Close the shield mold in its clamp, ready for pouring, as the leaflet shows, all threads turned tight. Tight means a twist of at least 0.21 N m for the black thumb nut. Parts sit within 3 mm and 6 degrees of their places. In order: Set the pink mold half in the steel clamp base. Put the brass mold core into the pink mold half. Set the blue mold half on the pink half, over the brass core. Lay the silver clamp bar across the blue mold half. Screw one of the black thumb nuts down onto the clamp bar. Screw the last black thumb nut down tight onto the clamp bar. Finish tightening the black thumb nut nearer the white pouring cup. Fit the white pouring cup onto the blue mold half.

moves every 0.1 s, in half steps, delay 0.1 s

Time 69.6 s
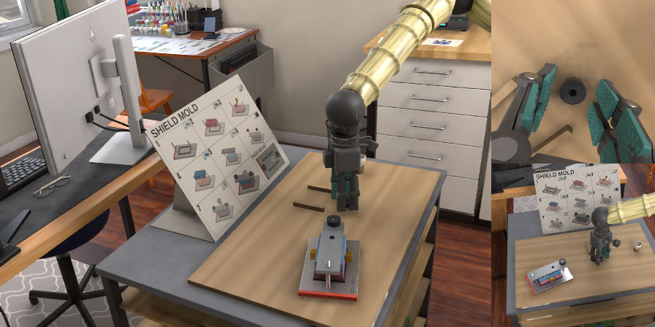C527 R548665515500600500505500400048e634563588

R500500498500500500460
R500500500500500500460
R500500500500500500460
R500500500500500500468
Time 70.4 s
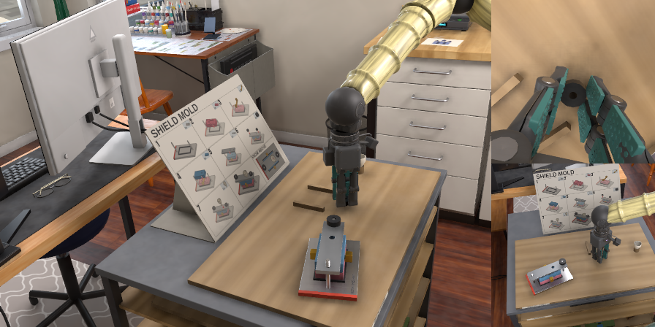C527 R548662515500600499510499400024e634562588

R493448471500426500500e496508500
R490452459500410500500e485512493
R487454449500404500500e473514485
R486460440500400500500e466518481
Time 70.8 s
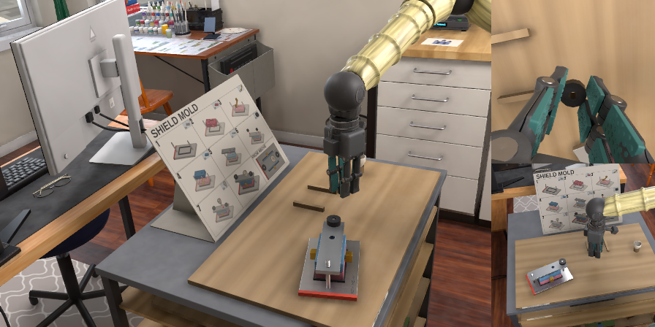C527 R547651508500600499562500421024e633563587

R484468436500400500500e462518474
R484474434500400500500e459522470
R484476434500400500500e459524470
R482480432500400500500e457524466
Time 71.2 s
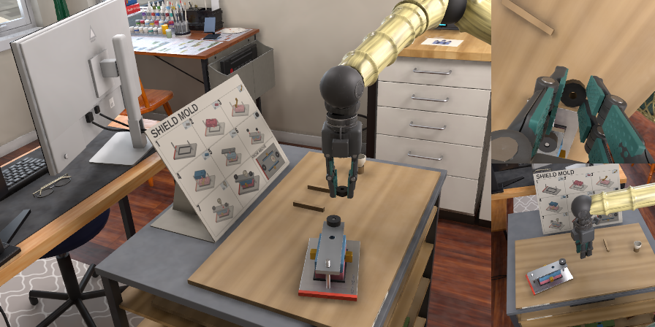C527 R544645496500600500597500475024e625567582

R482484430500400500500e455526464
R482486430500402502500e455528462
R482488430500402502500e458526460
R484490430500400500500e458526456
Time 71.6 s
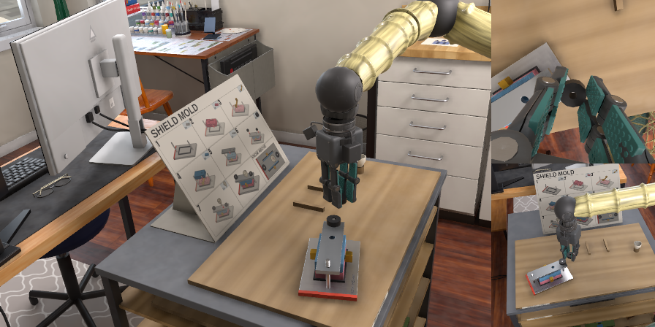C527 R539641479500600500583500556024e616572574

R484492430500400500500e458528454
R483496428500400500500e458528452
R482496430500402500500e459528448
R482500430500402500500e461528446
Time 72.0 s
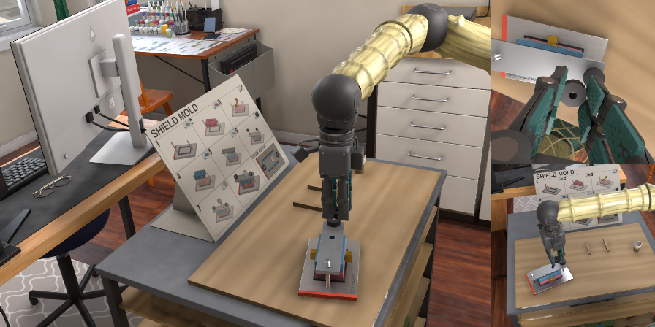C527 R535639464500600501522499598024e606578563

R482502430498400500500e463530446
R484508430498402500500e465530446
R484512434500406502500e469530449
R489518449500426502500e476528460
